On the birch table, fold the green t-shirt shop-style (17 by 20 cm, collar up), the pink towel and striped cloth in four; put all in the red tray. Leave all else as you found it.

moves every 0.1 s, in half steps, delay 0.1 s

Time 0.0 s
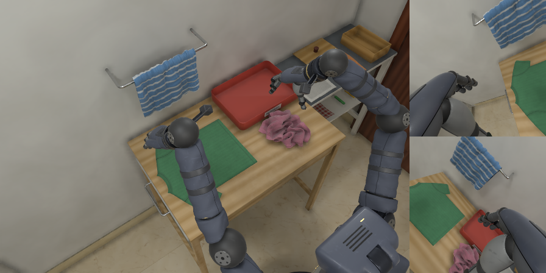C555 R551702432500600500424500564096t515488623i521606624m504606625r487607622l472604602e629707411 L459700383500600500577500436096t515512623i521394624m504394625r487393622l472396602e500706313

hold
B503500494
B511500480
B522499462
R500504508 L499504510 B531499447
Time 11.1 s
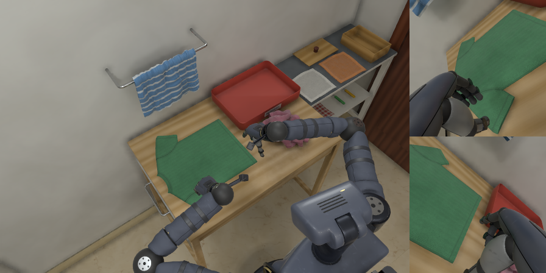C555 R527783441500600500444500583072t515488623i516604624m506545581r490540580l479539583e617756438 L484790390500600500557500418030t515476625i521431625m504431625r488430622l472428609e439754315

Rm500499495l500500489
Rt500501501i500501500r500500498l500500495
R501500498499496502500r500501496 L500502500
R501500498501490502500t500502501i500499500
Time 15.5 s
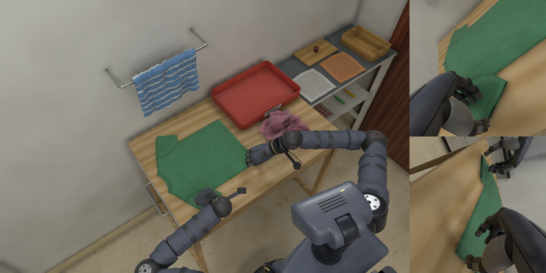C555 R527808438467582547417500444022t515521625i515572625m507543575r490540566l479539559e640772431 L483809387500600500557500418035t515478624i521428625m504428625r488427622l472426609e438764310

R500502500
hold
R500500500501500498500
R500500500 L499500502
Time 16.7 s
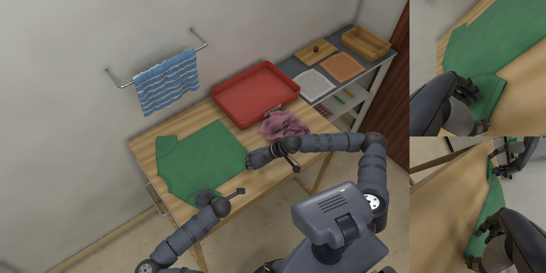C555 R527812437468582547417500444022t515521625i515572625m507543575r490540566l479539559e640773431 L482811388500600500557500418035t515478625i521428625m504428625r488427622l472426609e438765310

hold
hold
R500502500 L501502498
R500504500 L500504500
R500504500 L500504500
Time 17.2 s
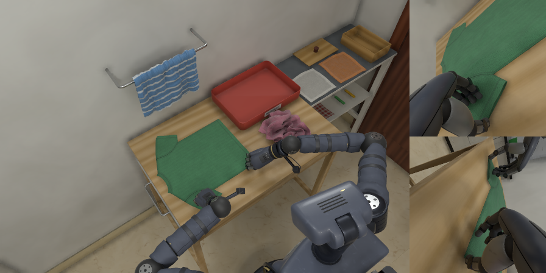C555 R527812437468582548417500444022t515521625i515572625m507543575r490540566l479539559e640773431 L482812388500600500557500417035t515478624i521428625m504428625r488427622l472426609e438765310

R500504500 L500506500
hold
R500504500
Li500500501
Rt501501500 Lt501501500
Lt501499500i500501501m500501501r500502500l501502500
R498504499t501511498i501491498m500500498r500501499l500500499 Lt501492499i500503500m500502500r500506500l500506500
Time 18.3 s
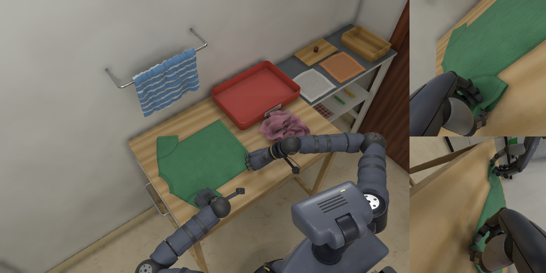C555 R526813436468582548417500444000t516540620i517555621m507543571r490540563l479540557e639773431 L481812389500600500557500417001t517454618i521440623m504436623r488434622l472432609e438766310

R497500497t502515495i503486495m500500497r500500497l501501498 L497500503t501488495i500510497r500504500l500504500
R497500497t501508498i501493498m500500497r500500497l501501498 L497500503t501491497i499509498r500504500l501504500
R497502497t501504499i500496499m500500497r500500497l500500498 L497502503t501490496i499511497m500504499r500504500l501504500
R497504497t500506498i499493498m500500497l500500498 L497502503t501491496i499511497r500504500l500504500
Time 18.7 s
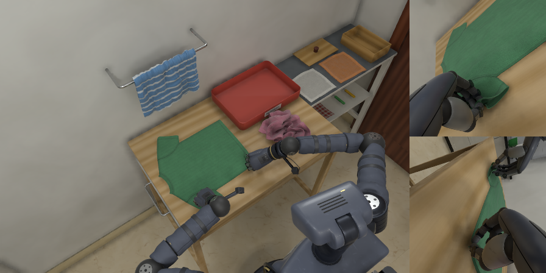C555 R526812436468582548417500444000t516540621i518555622m507544567r491540560l479540554e639774431 L481812389500600500556500417000t517452619i521440624m504440623r488439622l473437609e438766310

R494502498t501509497i501491497m500500497r500501497l500500498 L497502503t501490496i499512497m500505500
R494502498t502515495i502486495m500500497l500501498 L497502503t501489495r500502500l500502500
R496502499t503521491i504481491m500501498 L497502505t502484492i499514494m500506498r500502500l500502500
R496502499t505532483i506470483r499501499 Lt503479489i500517493m500507497r500503500l500502500
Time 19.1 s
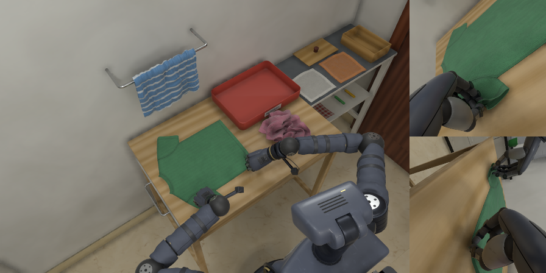C555 R525812435468582548417500444000t515540622i517554623m507544564r491541557l479541552e638774432 L481812390500600500556500417000t516453619i520441625m504442624r488442622l472440609e438766311

R494502498t505529485i506473485m500501499l500501499 L497502503t504476487i500519492m501508497l500502500
Rt505533482i507469482r499501499 L497502503t504474484i499521491m501509496
R496502499t506535480i508467479r500502499 L497502505t504473483i498522490m501509496r500501500l500502500
R497502497t506536479 Li500523490m500509496r500501500
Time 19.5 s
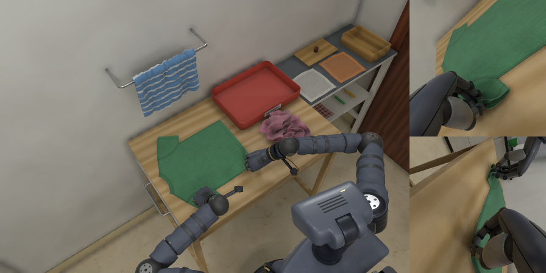C555 R524812435468582548417500444000t515540622i517554623m507545563r490542556l478542551e637774432 L480812391500600500557500418000t515452619i517440625m504443624r488445622l472442609e438766311

R495504497i508466478 L497502503
Lt504473483i500524490m500509496r500501500
Rt506536479 Lm501509496l500501500
L499504502r500501500
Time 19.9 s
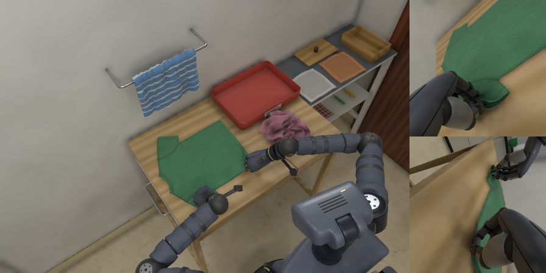C555 R524812435468582548417500444000t515541622i517554624m507545563r490543556l478542551e637774432 L480812391500600500557500418000t517451620i520440625m503445623r488446622l472444609e438765311

Lt503473483i499525490r500501500
Li498525489
Lt503472482m500508496r500501500l501501500
L500504500i499525489
Lm500508496
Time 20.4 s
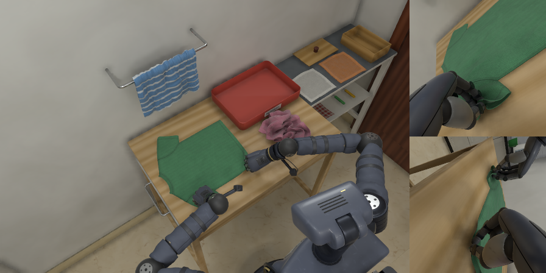C555 R524812434468582548417500444000t515541622i517554624m507545563r490543556l478542551e637774432 L479812391500600500557500418000t519451620i523440626m504447623r488447622l473445609e438765311

Lr500501500l500501500
Lt503472482i499526489m501507497
Ri508465477
hold
Lt504471482m501507497
Li500526488
R499502502 L500502500r500501500l500501500
R499496504497500497500 L499494502t504470481i500527488m501508496
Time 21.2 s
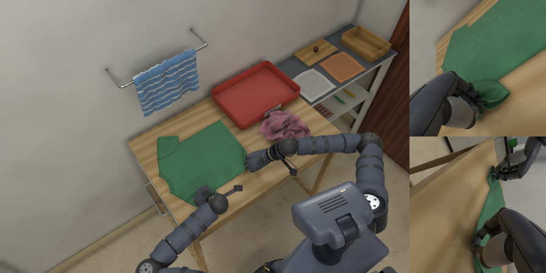C555 R524812434468582548417500444000t514541622i517554624m507545563r490543556l478542551e636774432 L480812391500600500557500418000t518451620i521440626m504447623r488448622l473446609e438765311

R498488506493500496500e497484505 L499482504499502498500i498527488
R498484506491500496500t506533481i507467480 L497474505
R499482504491500494500t504526487i505473486m500501499r499501499l500500499 L497472503499500498500
R499484504491500494500t503519492i503480491m500501498l500501499 L497474505496500499500
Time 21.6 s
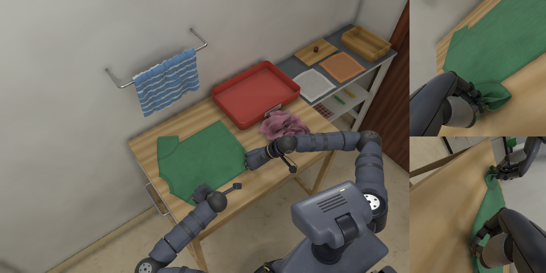C555 R524810435470585543417500444000t515541622i517554624m507545563r490543556l478542551e635771433 L479808392501600499556499417000t519450620i522439626m504448623r488449622l472447609e438763311

R498484506493500494500t503516494i503484493 L496476507496500499500m501508496
R498486508493500494500m499500500 L494478509497500497500
R497486505491500494500l500499501 L494476509
R497488505491500496500 L493478511499500498500i497528487
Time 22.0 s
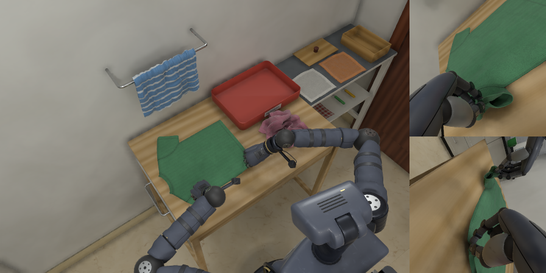C555 R523807436475589538417500444000t513544622i522550623m506546562r489544555l478543550e632770434 L478802394503600497556496417000t519451621i522439626m504448623r488449622l472447609e438761313

R496488507491500496500i497488494r500500501 L493480511497500497500
R496490509491500494500t505514494i498487493m501499501 L490480514494500498500r500501500e501480511
R494490509493500494500t504493504i495507503m500498513r501496511l501497509 L488480515496500499500l500501500
R494492509493500494500t506495504i498506503 L487482517497500497500
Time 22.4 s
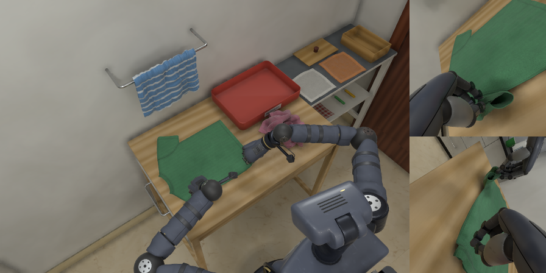C555 R522805438478592532417500444000t509548620i519548622m506545563r489543556l478542551e629769435 L476798396504600494556493417000t520450621i523439626m504451622r488449622l472447609e439757315

R494490509491500494500i498504503r500498508l501498507 L487484517497500497500
R494492509491500494500i499500502 L487484519495500497500
R494494509493500496500i500497500 L487484519
R497496505t503518494i503483493m500500498r500500499l501501499 L493490513499500498500
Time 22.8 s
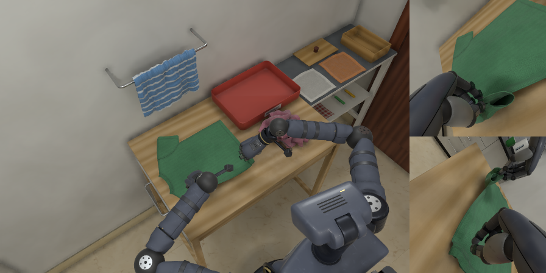C555 R521804439482595527417500444000t514541624i516554626m506544575r490540566l478539559e626768436 L474795400506599491556489418000t520450620i523439626m504451622r488450622l472448609e440756317

Rt505534483i506469482m500500497r500500497l501500497
Rt504525489i504478488m500500497l501501497
Rt503515494i502487494m500500497r500500497
R500500500t504504498i501497499m500500497r500500497l501500498 L500500500
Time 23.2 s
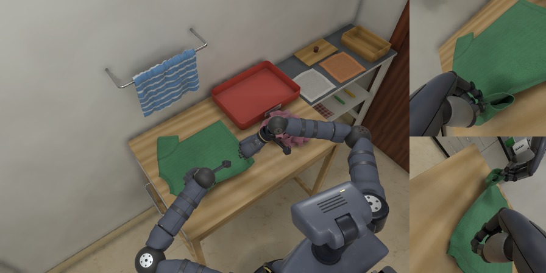C555 R521803440482595526417500444000t512544624i518551625m506544571r490540563l479540556e625768436 L473794401507599490556488418000t520450620i523439626m504451622r488450622l472448609e440756318

Rt503501499i500499500m500500497l500500498
Rm500500497r500500497l500500498
Ri500498499m500500497r500501498
Rt502502499i500499499l500501499
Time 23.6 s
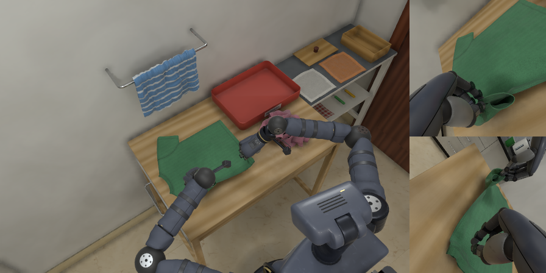C555 R521803440482595526417500444000t513542624i518553626m506544567r490540560l479540554e625768436 L473794401507599490556488418000t520450620i523439626m504451622r488450622l472448609e440756318

Rt501494501i499510502m500499505r500500502
Rt500474504i500525504m499500526r500496516l502496506
Rt501460503i502538502m498527552r498513549l502498531
Rt501458499i504537498m498554551r495549559l498522551
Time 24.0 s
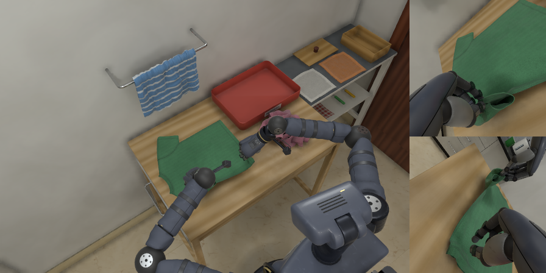C555 R521803440482595526417500444013t514528627i517570629m505541583r490537569l480537558e625768436 L473794401507599490556488418000t520450620i523439626m504451622r488450622l472448609e440756318

Rt502469496m499554530r497569542l491560543
Rt501480496i502516496m500533508l491561520
Rm500517499l495541498
Rt500496499m500511500r501508499l499517494
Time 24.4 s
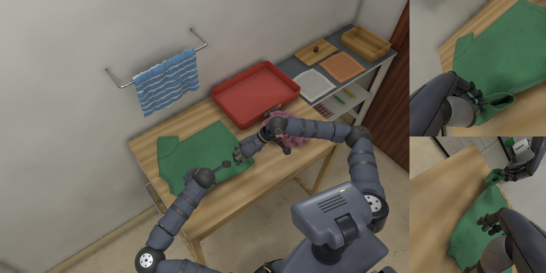C555 R521803440482595526417500444096t515489623i521603625m504597626r487602622l472593607e625768436 L473794401507599490556488418000t520450620i523439626m504451622r488450622l472448609e440756318

hold
R501498498500502500500t500502501i500499501m500501500r500499500l501503499
R503496497499508502500r500498500 L498500501
R503496495497512503500t500504501i500498501r500496500l500498501 L497498503
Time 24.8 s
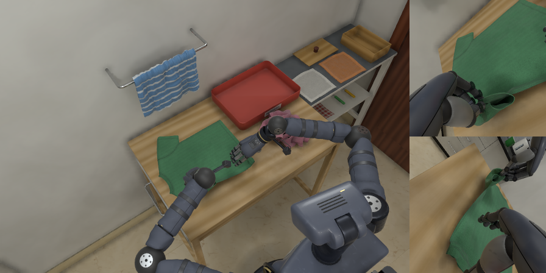C555 R521803440482595526417500445096t515488623i521605625m504605625r487605622l472603603e626768436 L473794401507599490556488418000t520450620i523439626m504451622r488450622l472448609e440756318

R504496493497514505500t500517504i500492503m500495501 L499498504498500499500
R504494493497514505500t500505501i500495501m500495500r500496500l500498501 L499498504
R504494491497516503500t500512502i500492501m500497500 L497498505
R504494491497520503500t500495498i500501499r500499500l500498501 L497498505
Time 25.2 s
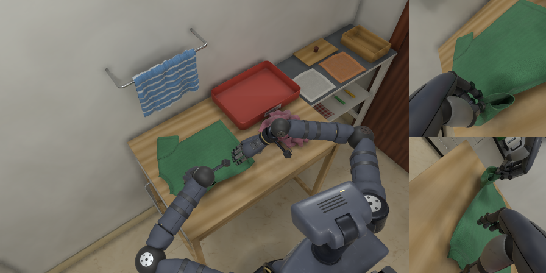C555 R522802438482595526411495455085t515499626i521597626m504600625r488601622l473598606e629768435 L473794402507599489556487418000t520450620i523439626m504451622r488450622l472448609e440756318

R504492491498522506500t500499500i500501500m500499500r500496500 L497498505499500498500
R507492489498522508500t500511501i500494501m500494500r500494500l500498501 L497498505
R507494487496524509500t500502499i500496500m500495500r500496500l500497501 L494498507498500499500
R507494487496528509500t500505499i500492499m500490500r500496500l500496502 L494498507498500499500
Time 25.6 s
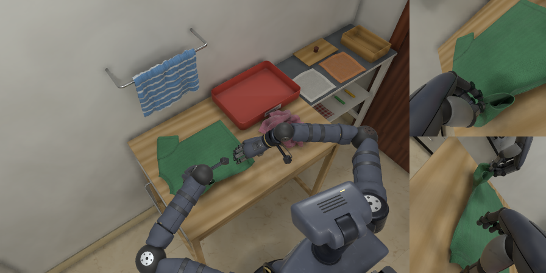C555 R523800436482595527405491469077t515504626i521594627m504597625r488596622l473596607e633768434 L472793403509599489555486418000t520450620i523439626m504451622r488450622l472448609e440756319

R507494487496530509500t500503500i500499500m500497500r500496500l500498501 L494498509
R507494487496532509500t500497499i500502499r500498500l500494502 L494498509498500499500
R508496486493534511500t500500499i500497500m500495500r500496500 L494498509498500499500
R508498484493536513500t500505499i500491499m500495500r500496500l500495501 L494498509498500499500
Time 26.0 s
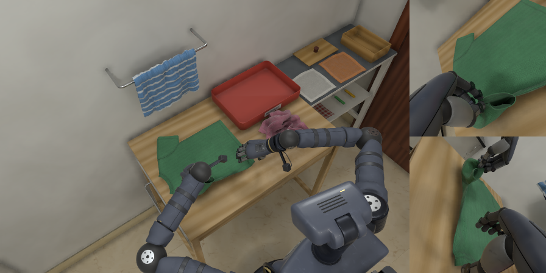C555 R525799433481594528402482495073t515503625i521592626m504591625r488592622l473589609e636769433 L470793405509599487555484418000t520450620i523439626m504451622r488450622l472448609e441755321

R508498484495536513500t500503500m500495500r500496500l500497500 L493498511499500498500
R508500486495536513500t500504500i500496500m500495500r500496500l500496500 L493496511499500498500
R508500486495538513500t500503500i500497500m500495500r500495500e496516499 L493496511498500499500
R508502484493538513500i500495500m500495500l500496500e485512500 L493498511498500499500
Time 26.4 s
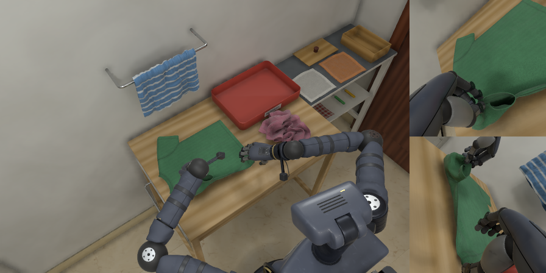C555 R526799430480594529405474518061t515508625i521584625m504585625r488588622l473584609e636773433 L469792407510598486555483418000t520450620i523439626m504451622r488450622l472448609e441755323

R507504483495536513500t500503500m500495500r500495500e483518502 L494498509498500499500
R506506485495534511500t500504500i500496500m500495500r500495500l500497500e479524501 L494498509498500499500
R507504487495532511500t500504500r500495500 L494496509498500499500
R507504487495530513500t500504500i500498500m500497500r500495500l500498500 L494498509499500498500
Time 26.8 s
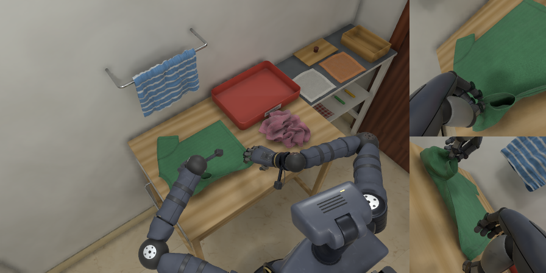C555 R528800427479593531416467543051t515512625i521578625m504579626r488581622l473581609e632777433 L468792409511598484555481419000t520450620i523439626m504451622r488450622l472448609e442754324

R505504489497528512500t500504500 L494498509499500498500
R505504489497526510500t500509499i500494499m500497499r500497500 L496498507498500499500
R504506491496524509500t500502500i500499500m500499500l500499500 L496498507
R504506491496522509500t500505499i500497500m500498500 L497498505498500499500
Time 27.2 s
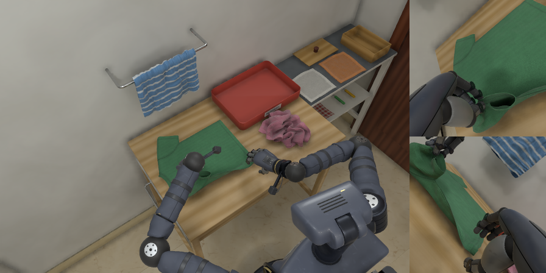C555 R529801425477592532431461562040t515520624i521574625m504575625r488577622l473579609e627782432 L467792411512598483555479419000t520450620i523439626m504451622r488450622l472448609e443754326

R504506491498520508500t500498500i500502500m499500500 L497498505
R504506493498518506500i500501500 L497498503
R502506494498516506500m500501500 L497498503
R502506494498514506500 L497498503498500499500
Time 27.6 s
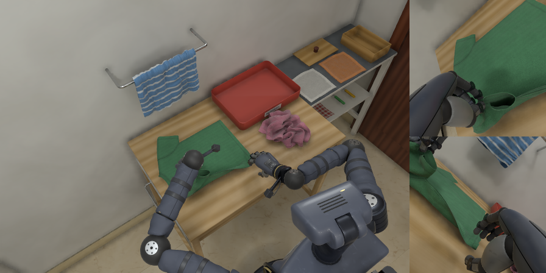C555 R530802423477591534441459570042t515519624i521575625m503575625r488576622l472579609e622787432 L466791412512598482555478419000t520450620i523439626m504451622r488450622l472448609e443754327

R502504494498512506500 L497498503
R503502497499510504500 L499498504
R501502496
hold
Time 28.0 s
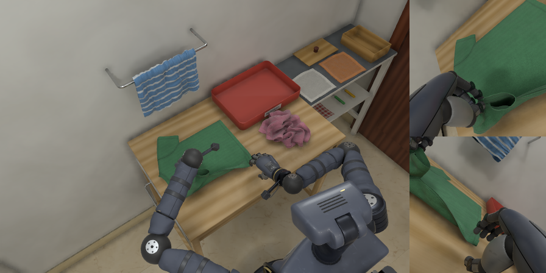C555 R530802422476591535449458575043t515518624i521575625m504576625r488576622l472579609e620789431 L466791412512597481555478419000t520450620i523439626m504451622r488450622l472448609e444754327

R500500500
hold
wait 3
R484500506e488494505
R468500512
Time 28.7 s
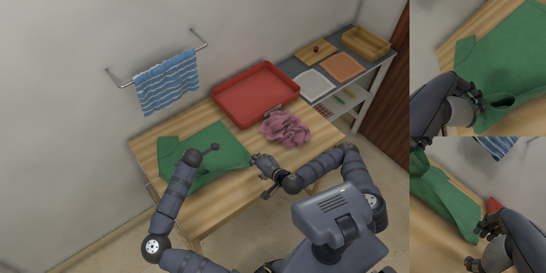C555 R530802423476591535449458575043t515518624i521575625m504576625r488576622l472579609e619788431 L466791412512597481555478419000t520450620i523439626m504451622r488450622l472448609e444754327

R462500517 L498500499
R465500516
R468500512
R472500511
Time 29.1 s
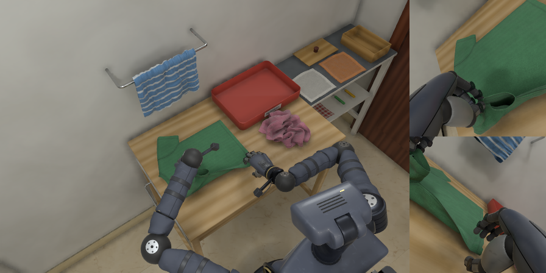C555 R522803426476591535449458575043t515518624i521575625m504576625r488576622l472579609e613788432 L465791412512597481555478419000t520450620i523439626m504451622r488450622l472448609e444754327

R475498510
R479500509
R481504508
R484510506
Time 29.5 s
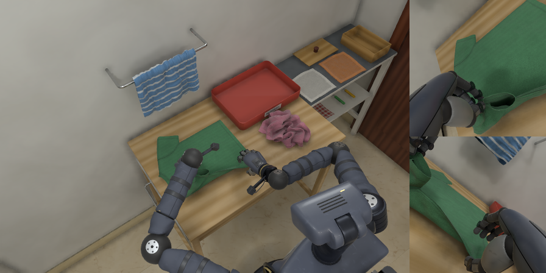C555 R517803428477591535449458575043t515518624i521575625m504576625r488576622l472579609e610789432 L465791412512597481555478419000t520450620i523439626m504451622r488450622l472448609e444754327

R488518505
R491524504
R491524504e499504498
R490518506
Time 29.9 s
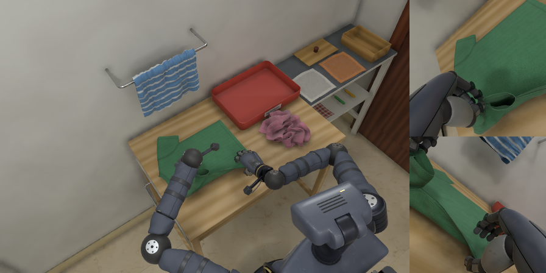C555 R514808429477591535449458575043t515518624i521575625m504576625r488576622l472579609e609790431 L465791412512597481555478419000t520450620i523439626m504451622r488450622l472448609e444754327

R490510508
R489506510
R488504513
R488502515
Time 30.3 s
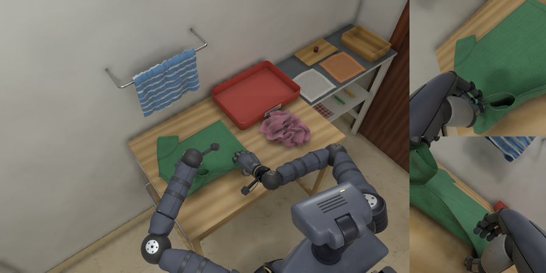C555 R512809432476591535449458575043t515518624i521575625m504576625r488576622l472579609e608790431 L465791412512597481555478419000t520450620i523439626m504451622r488450622l472448609e444754327

R490502516
R494502515t499500500
R499502512
R503502511
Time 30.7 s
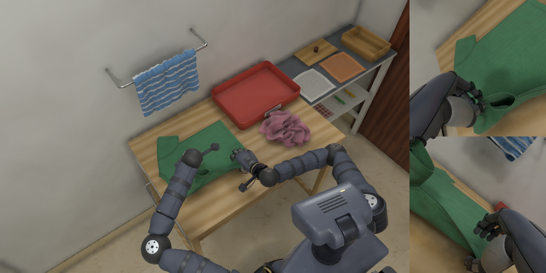C555 R510809435476591535449458575042t515518624i521575625m504576625r488576622l472579609e608790431 L465791412512597481555478419000t520450620i523439626m504451622r488450622l472448609e444754327

R508502510
R510502511t499499501
R510500511
R512500511
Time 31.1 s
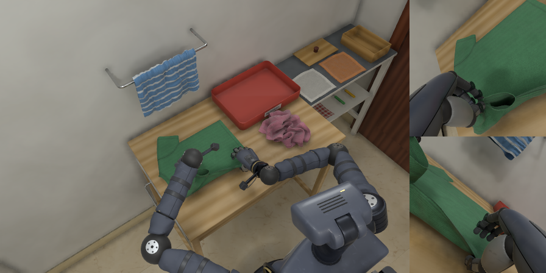C555 R512809436476591535449458575041t515519624i521575625m504576625r488576622l472579609e611790431 L465791412512597481555478419000t520450620i523439626m504451622r488450622l472448609e444754327

R513500512t499498500
R515500514
R517500515t499497500
R519500513e526492503
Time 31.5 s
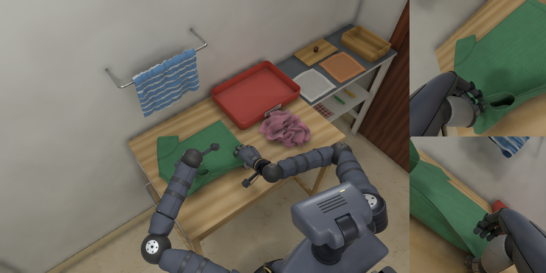C555 R515809439476591535449458575042t515519625i521575625m504576625r488576622l472579609e615789431 L465791412512597481555478419000t520450620i523439626m504451622r488450622l472448609e444754327

R523500514e528488503
R522498512
R514498508
Rt499499500
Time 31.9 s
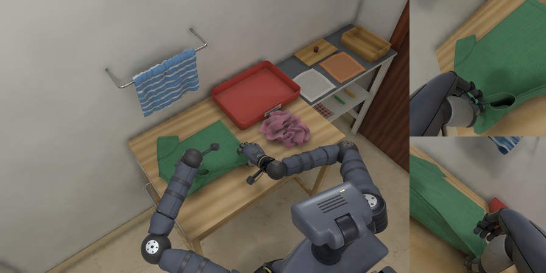C555 R519809442476591535449458575044t515517625i521575625m504576625r488576622l472579609e620787432 L465791412512597481555478419000t520450620i523439626m504451622r488450622l472448609e444754327

Rt500501499 L500500500
hold
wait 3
Rt500503500i500499500m500499500r500494500l500494500
R500502500498500499500t501513498i500494499m500496499
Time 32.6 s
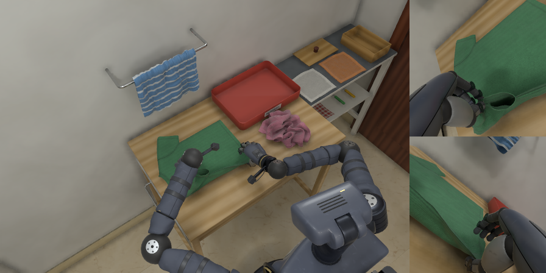C555 R519809442476591535449458575043t515518624i521575625m504576625r488576622l472578609e620787432 L465791412512597481555478419000t520450620i523439626m504451622r488450622l472448609e444754327

Rt500504500i500496500m500495500r500496500l500496500
R501500498t500504500m500498500r500497500l500497500
R502500499t501514497i500492499m500495499r500497500l500497500
R502500499498500499500t500501501i500496500m500496500r500497500l500497500
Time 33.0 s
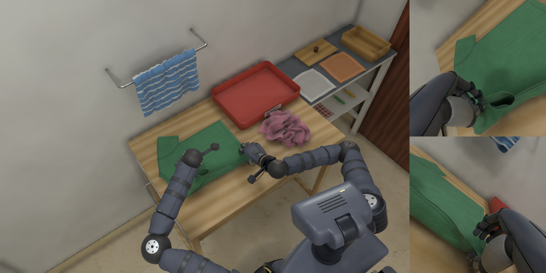C555 R519809442477591534449458575028t515528623i521570625m504571625r488569622l472571609e620787432 L465791412512597481555478419000t520450620i523439626m504451622r488450622l472448609e444754327

Rt500499501
R500500500t500502500i500498500m500499500r500496500l500496500
R500500500499500498500t502520494i500490498m500495499r500496500l500496500
R501500498t500502501i500497501m500496501r500496500l500496500
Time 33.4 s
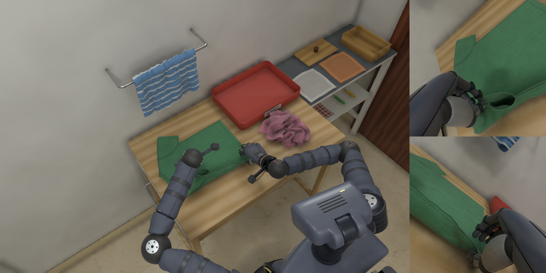C555 R520809442477591533449459576021t515531623i521566625m504568625r488566622l472568609e620787432 L465791412512597481555478419000t520450620i523439626m504451622r488450622l472448609e444754327

R501500498i500499501m500497501
Rt499494502m500500501r500496500l500496500
R501502498498500499500t501514495i500491497m500496498r500495500l500495500
Rt500501500i500497500m500497500
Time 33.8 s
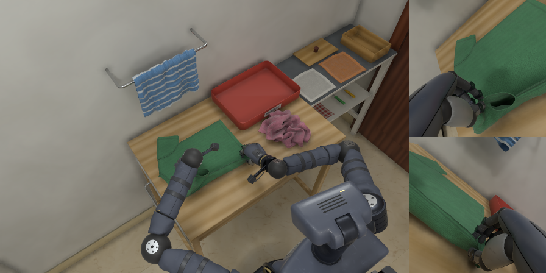C555 R520809441478592532448461576011t516536623i521561625m504564625r488561622l472563609e620787432 L465791412512597481555478419000t520450620i523439626m504451622r488450622l472448609e444754327

R502500499t501507498i500496499m500497499r500497500l500497500
Rt502517493i499491497m500494498
R502500501498500499500t505534480i499481491m500489495r500498500l500498500
Rt504531482i499482492
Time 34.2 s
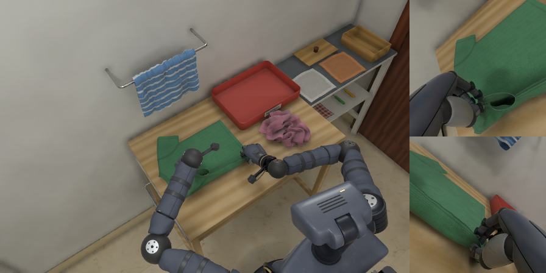C555 R520810441478592532448461576000t516543621i521557624m504558623r488558622l472560609e620787432 L465791412512597481555478419000t520450620i523439626m504451622r488450622l472448609e444754327

R501500498i499480491r500498500l501498500
R501500498501500498500t505528483m501493498r500498500l501498500
Rt506529482i499478490m501492497r500497500l500497500
R500500500
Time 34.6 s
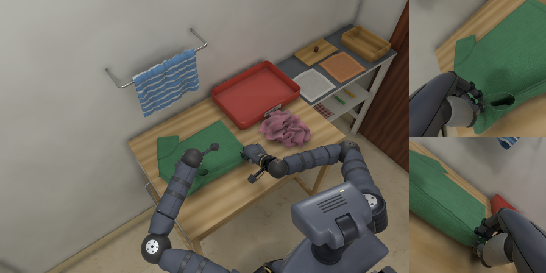C555 R520810441479593531448462576000t516548620i523558625m504556623r488556622l473558609e620787432 L465791412512597481555478419000t520450620i523439626m504451622r488450622l472448609e444754327

Ri497477490m501491496r500498500l500498500
hold
Rt505528482
Ri499476489r500499500l500499500
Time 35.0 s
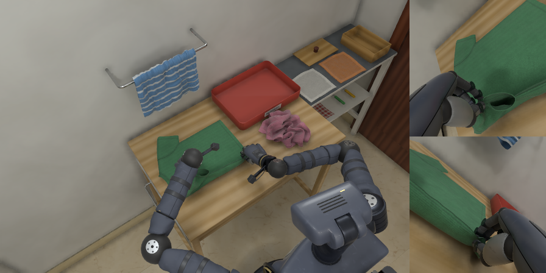C555 R520810441479593531448462576000t515548620i520558625m504555623r488553622l472555609e620787432 L465791412512597481555478419000t520450620i523439626m504451622r488450622l472448609e444754327

Rm500491496
hold
R500498500498500499500t506529482
R499496502494500498500m502491496r500499500 L497500503499500498500
R499492502493500496500l500499500 L494502507
R497488503491500494500i499475489m502490496 L493504511499500498500
